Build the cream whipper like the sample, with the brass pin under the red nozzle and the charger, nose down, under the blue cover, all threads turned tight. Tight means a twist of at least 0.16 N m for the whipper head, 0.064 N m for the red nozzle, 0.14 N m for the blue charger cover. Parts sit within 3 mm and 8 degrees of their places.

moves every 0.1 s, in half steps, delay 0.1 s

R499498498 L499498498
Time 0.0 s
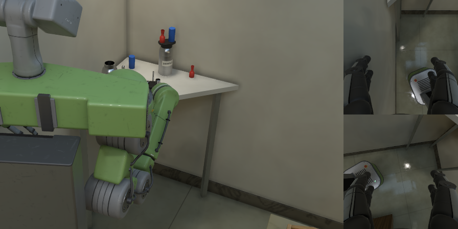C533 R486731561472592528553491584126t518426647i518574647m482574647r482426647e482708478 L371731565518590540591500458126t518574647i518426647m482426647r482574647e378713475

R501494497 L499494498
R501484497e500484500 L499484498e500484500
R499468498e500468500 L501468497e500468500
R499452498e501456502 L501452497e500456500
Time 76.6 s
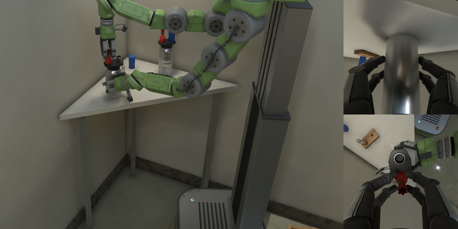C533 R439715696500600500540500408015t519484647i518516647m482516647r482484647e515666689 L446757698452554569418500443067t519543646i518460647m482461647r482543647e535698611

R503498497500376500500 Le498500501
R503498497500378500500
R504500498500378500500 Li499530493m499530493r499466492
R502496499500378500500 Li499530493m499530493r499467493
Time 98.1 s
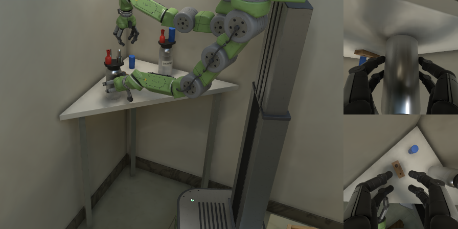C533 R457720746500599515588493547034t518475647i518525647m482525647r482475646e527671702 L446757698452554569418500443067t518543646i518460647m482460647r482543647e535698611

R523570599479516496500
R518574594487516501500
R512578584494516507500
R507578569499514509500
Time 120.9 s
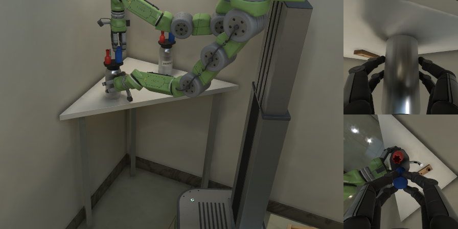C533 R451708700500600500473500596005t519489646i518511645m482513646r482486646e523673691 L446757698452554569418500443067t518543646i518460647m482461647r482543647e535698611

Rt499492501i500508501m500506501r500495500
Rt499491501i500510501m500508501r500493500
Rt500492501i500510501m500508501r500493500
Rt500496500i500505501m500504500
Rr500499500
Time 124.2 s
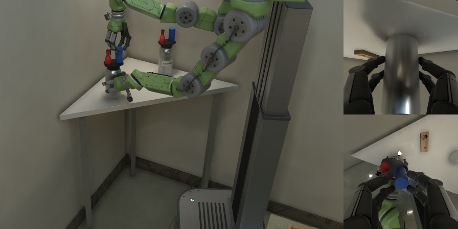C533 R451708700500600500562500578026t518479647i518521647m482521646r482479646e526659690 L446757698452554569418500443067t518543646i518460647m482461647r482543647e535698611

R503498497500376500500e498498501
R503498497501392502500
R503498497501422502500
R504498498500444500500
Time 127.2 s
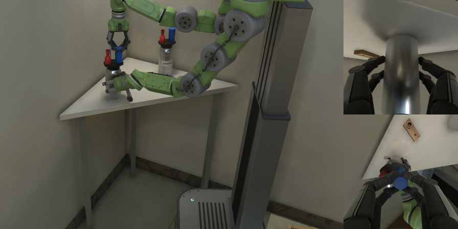C533 R451709700499600500599501512004t519490645i518510645m482511645r482488645e526666690 L446757698452554569418500443067t518543646i518460647m482461647r482543647e535698611

R503494497500616500500e492508501
R502496499500618500500e494500501
R504496498500618500500e496496500
R504494498500618500500e496496500
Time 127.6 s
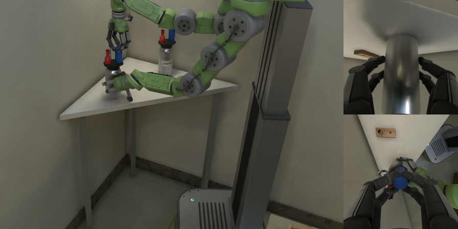C533 R451709700499600500576501435004t519490645i518510645m482511645r482488645e525668690 L446757698452554569418500443067t518543646i518460647m482461647r482543647e535698611

R503494497500616500500e494498501
R503494497500616500500e494498501
R503494497500618500500e494496501
R504496498500618500500e494496502
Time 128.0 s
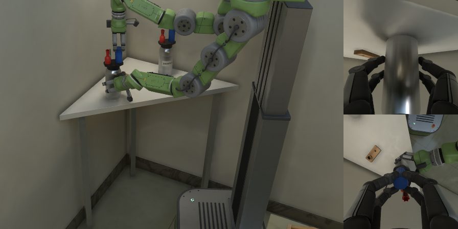C533 R451709700499600500504500400004t519490645i518510645m482511645r482488645e525668690 L446757698452554569418500443067t518543646i518460647m482461647r482543647e535698611

R502496499500618500500e494496502
R504494498498616501500e494496502
R504494498498618501500e494496502
R504494498500618500500e494496502
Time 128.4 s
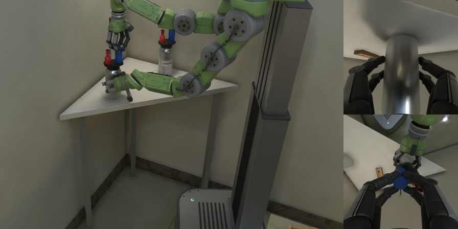C533 R451709700500600500428500430004t519490645i518510645m482511645r482488645e525668690 L446757698452554569418500443067t518543646i518460647m482461647r482543647e535698611

R503494497500618500500e494498501
R503494497500616500500e494500501
R504494498498616501500e496498502
R504494498498614501500
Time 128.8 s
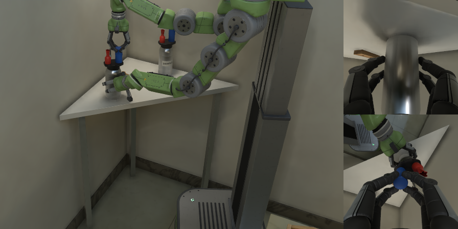C533 R451709700500600501401500516004t519490645i518510645m482511645r482488645e525668690 L446757698452554569418500443067t518543646i518460647m482461647r482543647e535698611

R504494498500602500500
R503494497500588500500
R503494497500574500500t499509496i501486493m501486494r501515494
R503494497500564500500t499511495i500483492m500483492r500517492
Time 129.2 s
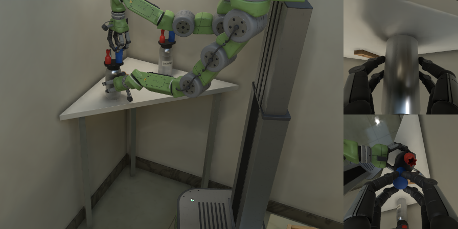C533 R451709700500600500430500571004t519490645i518509645m482511645r482488645e524671690 L446757698452554569418499443067t518543646i518460647m482461647r482543647e535698611

R504496498500554500500i500482491m500481491r500518491
R504496498500544500500t499513494i500481491m500480491r500520491
R504496498500528500500i500482491
hold
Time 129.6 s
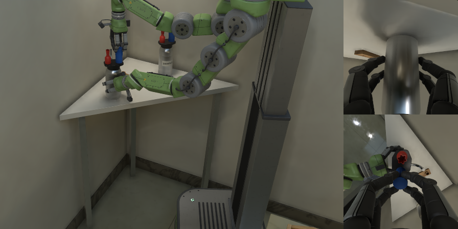C533 R451709700500600500462500592002t519490645i518508645m482511645r482488645e523673691 L446757698452554569417500444067t518543646i518461646m482461646r482543647e535698611

Rt499511495i500484492m500482492r500518492 Li500527494m500529493
hold
R504494498501504502500t499509496i500486493m500484493r500516493 Lt500486499i500521497m500522496r500474496
R504494498501498502500t499504498i500492496m500490496r500511496 Lt500495500i500507500m500508500r500491500
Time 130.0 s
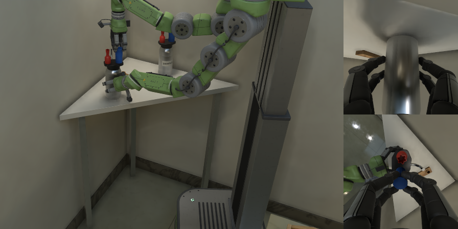C533 R451709700500600500465500594002t519490645i518508645m482511645r482488645e523673691 L446757698453554570417499445067t518544646i518461646m482461646r482544647e535698611

R504496498500492500500t499496500i500503499m500501499r500500499 Lt500501500i500500501m500499500r500501500
R503496497500494500500t499490501i500512501m500509501r500492501 Lt500501500i500499500m500499500r500501500
R503496497t499489502i500513502m500510501r500491501 Lt500502500i500499500m500499500r500502500
Rt499490502i500512502m500509502r500491502 Lt500502500i500498500m500499500r500502500
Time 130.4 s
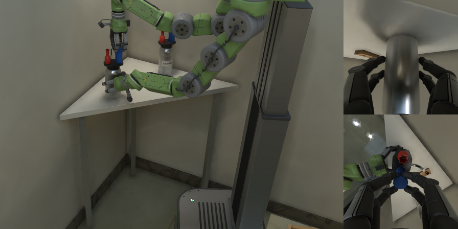C533 R451709700500600500460500592015t519484646i518515645m482516646r482484646e523673691 L446757698452554569418499443071t518546646i518459647m482458647r482546647e535698611

Rt500496501i500508501m500506501r500496501 Lt500505500i500493500m500493500r500505500
Rt501500500i500505500m500501500r500499500 Lt500510500i500486500m500487500r500512499
Rt500501500i500499500 Lt500511500i500485500m500485500r500512499
Rm500498500 Lt500507500r500507500
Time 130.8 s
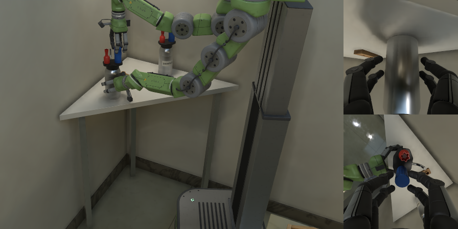C533 R451709700500600500461500592030t519478647i518525647m482523647r482479647e523673691 L446757698451554569418500443087t518554647i518450647m482450647r482554647e535698611

Rt500501500i500497500 Lr500502500
Ri500498500m500499500
hold
L504498498
hold
R504500498
hold
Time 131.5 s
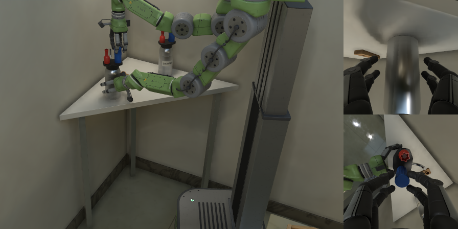C533 R451709700500600500461500592026t519479647i518522647m482521647r482479647e523673691 L446757698451554569418500443099t518558647i518443647m482442647r482558647e535698611

hold
hold
L513494484
Ri500499500 L523490468
L535488450501498497500
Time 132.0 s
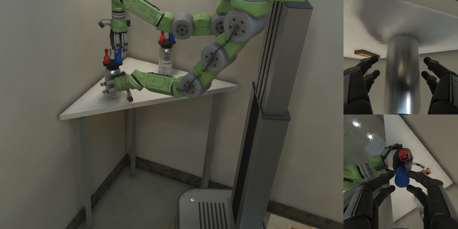C533 R451709700500600500461500592026t519479647i518522647m482521647r482479647e523673691 L446757697451554569418500443099t518558647i518443647m482442647r482558647e536699610

R503496497 L541488443500496496500
L542498450500488500500
L537508465499484507500
L541510474493490518500
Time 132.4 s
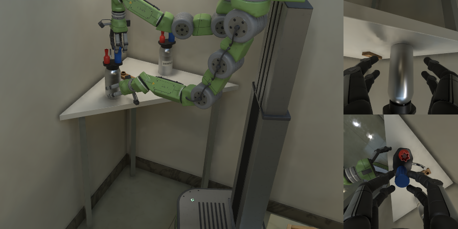C533 R451709700500600500461500592026t519479647i518522647m482521647r482479647e523673691 L454755687450555567420501439099t518558647i518443647m482442647r482558647e547705601

Ri500499499 L548506475483498522500
L542502480486496502500
L527498486491492480500
L513498495496492480500
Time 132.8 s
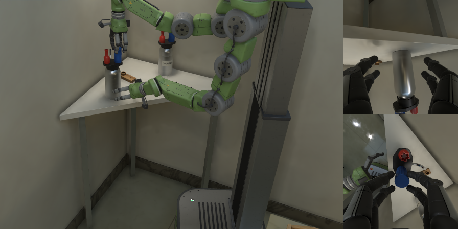C533 R451709700500600500461500592026t519479647i518521647m482521647r482479647e523673691 L462757682442555560424489436099t518558647i518443647m482442647r482558647e557707596

Ri500499500 L506500498
hold
hold
hold
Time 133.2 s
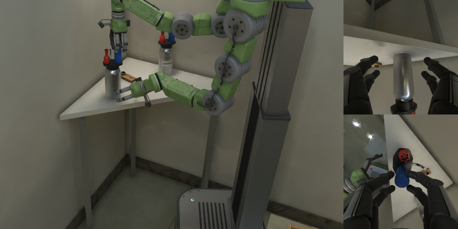C533 R451709700500600500461500592026t519479647i518521647m482521647r482479647e523673691 L463757681445561556426494433099t518558647i518443647m482442647r482558647e557707596

hold
R503482497500478500500
R504468498501456502500
R512470502495432513500e522486506
R519482505489420526500e546512511
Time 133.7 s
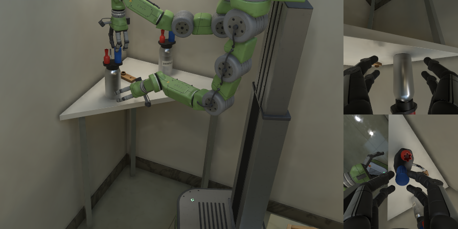C533 R451706700499600500448500585026t519479647i518521647m482521647r482479647e523670691 L463757681445561556426494434099t518558647i518443647m482442647r482558647e557707596

R523486508488422542500
R523482512490436552500 L504498498
R542474537505458543500
R563468560523478527500
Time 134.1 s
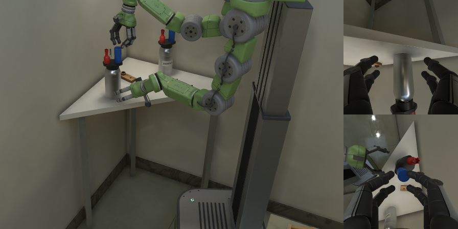C533 R455702702472595486412481544026t519479647i518521647m482521647r482479647e540680693 L464757681445561557425494434099t518558647i518443647m482442647r482558647e557707596

R563468562530494509500
R552476550529504496500
R527488528518508492500
R510496509
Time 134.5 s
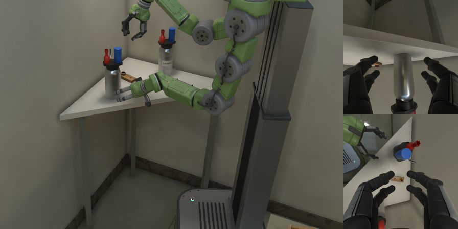C533 R466696715466594502412468535026t519479647i518521647m482521647r482479647e548679692 L464757681445561557425494434099t518558647i518443647m482442647r482558647e557707596

R502500499501502497500
R502498499
hold
hold
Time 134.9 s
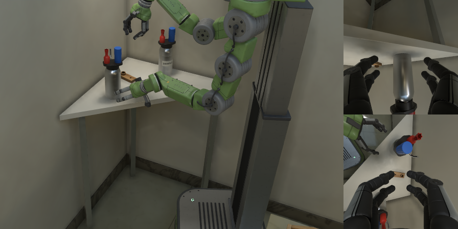C533 R466696715468595504412469536026t519479647i518521647m482521647r482479647e548679692 L463757681445561556426494434099t518558647i518443647m482442647r482558647e556707596

hold
hold
hold
hold
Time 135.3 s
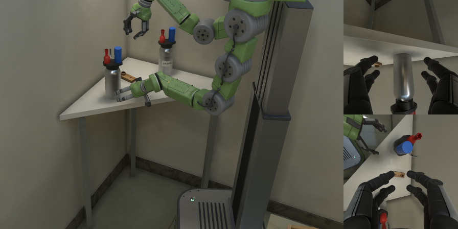C533 R467696715468595504412469536026t519479647i518521647m482521647r482479647e548679692 L464757681445561557426494434099t518558647i518443647m482442647r482558647e557707596

hold
hold
hold
hold
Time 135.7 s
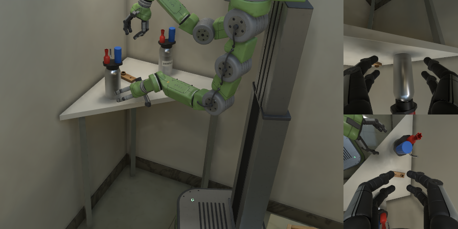C533 R467696715468595504412469536026t519479647i518521647m482521647r482479647e548679692 L464757681445561556426494434099t518558647i518443647m482442647r482558647e557707596

hold
hold
hold
hold
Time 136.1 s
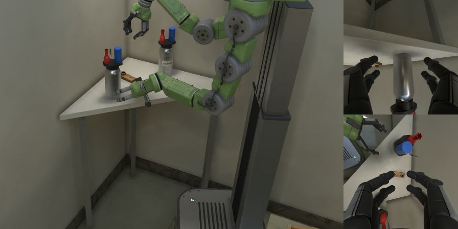C533 R467696715468595504412469536026t519479647i518521647m482521647r482479647e548679692 L464757681445561556426494434099t518558647i518443647m482442647r482558647e557707596

done
